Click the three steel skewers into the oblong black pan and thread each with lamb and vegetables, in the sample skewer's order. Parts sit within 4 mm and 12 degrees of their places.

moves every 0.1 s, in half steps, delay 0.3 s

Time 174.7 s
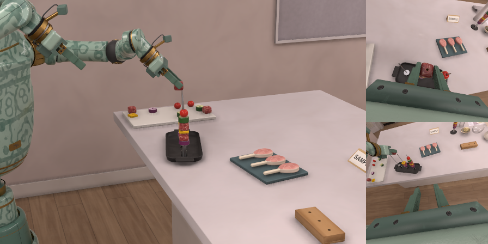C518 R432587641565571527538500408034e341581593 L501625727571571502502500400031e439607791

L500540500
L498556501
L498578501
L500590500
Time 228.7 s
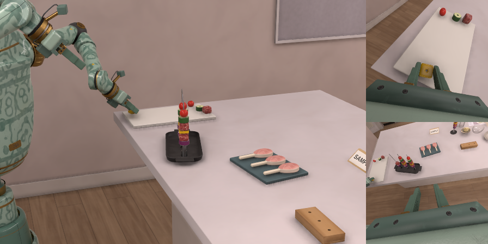C518 R432587641565571527538500408034e341581593 L452671812558571540557500418032e391598846

L551432421500520500500
L548434416500522500500
L547436412500524500500
L544436411499524498500
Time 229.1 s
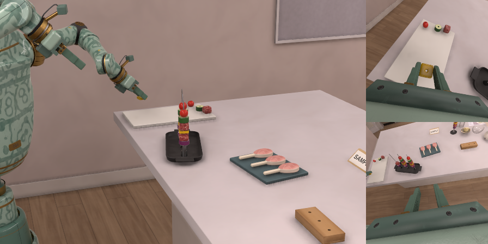C518 R432587641565571527538500408034e341581593 L463655803561571535550500413032e394598844

L543436409499524498500
L541438410500524500500
L542440407500524500500e566496441
L541448404499524498500e559492441
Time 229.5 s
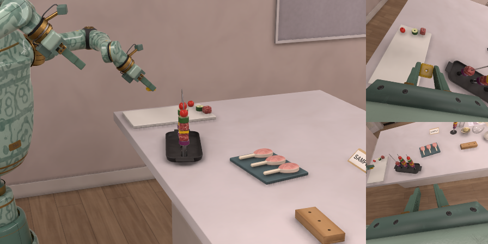C518 R432587641565571527538500408034e341581593 L473641785566571525535500406032e408602837

L543460398499526498500
L540474402499524498500
L535488419500520500500
L525496443500516500500
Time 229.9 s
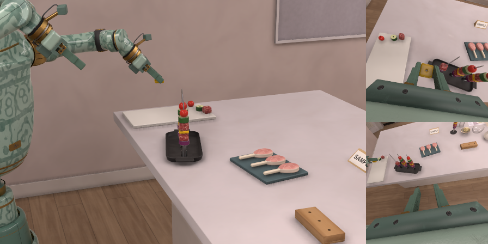C518 R432587641565571527538500408034e341581593 L482629765569571513518500402032e421602825

L512500473
hold
hold
L498500501499500498500
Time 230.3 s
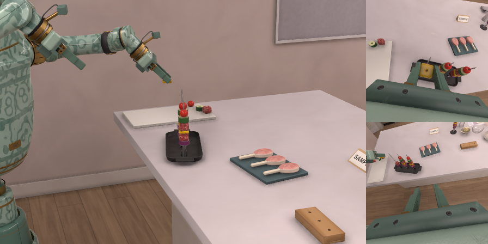C518 R432587641565571527538500408034e341581593 L490626748570571503503501400032e430602813

hold
hold
hold
hold
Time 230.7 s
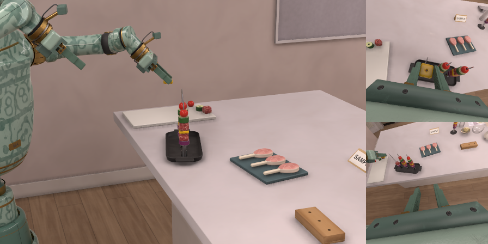C518 R432587641565571527538500408034e341581593 L490626747571571502502500400032e430603813

L499498503
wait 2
L520500502
L545502502
L553504501
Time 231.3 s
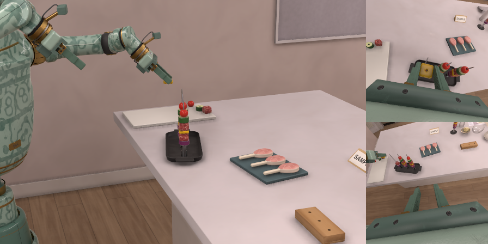C518 R432587641565571527538500408034e341581593 L490626747571571502502500400032e430603813

L546506502
L531508502
L518512501
L506518499
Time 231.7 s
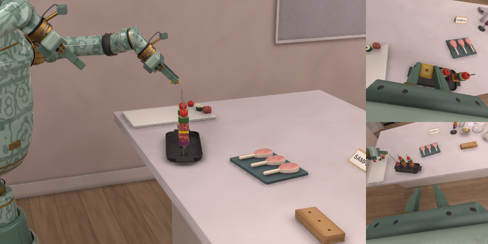C518 R432587641565571527538500408034e341581593 L498626747571571502502500400032e431603811

L502526499
L500542500
L498562501
L498586501
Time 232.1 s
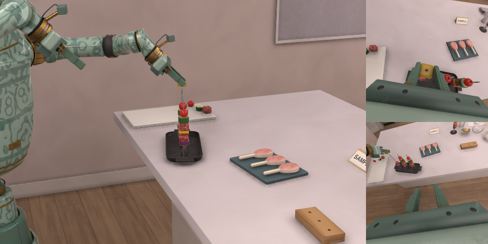C518 R432587641565571527538500408034e341581593 L503629747571571502502500400032e432605809

L501598502
L501592502
L499572503
L498540501
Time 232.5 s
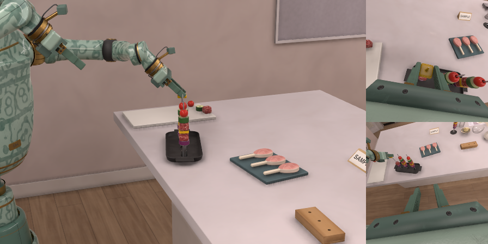C518 R432587641565571527538500408034e341581593 L502642747571571502502500400032e431610810

hold
hold
hold
L499498503500500500508
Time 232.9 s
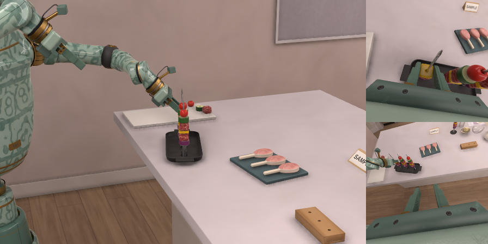C518 R432587641565571527538500408034e341581593 L503657747571570501502500400032e430616810

hold
hold
hold
L487494499
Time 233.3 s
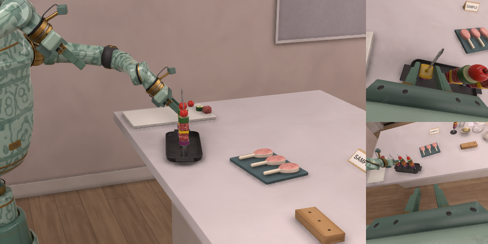C518 R432587641565571527538500408034e341581593 L503657747571570501502500400040e430616810

L464484498
L444476511500498500500e488484527
L432474534500494500500e478476545
L449486564500488500500
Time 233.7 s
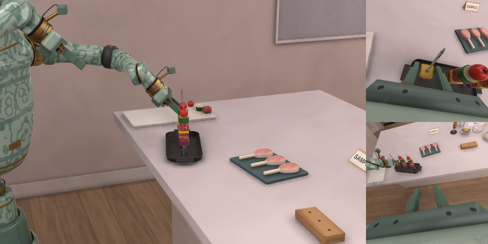C518 R432587641565571527538500408034e341581593 L502657747571571501502500400040e430616811

L486502593500482500500
L523516608501480502500
L545520609501482502500
L556518602500484500500
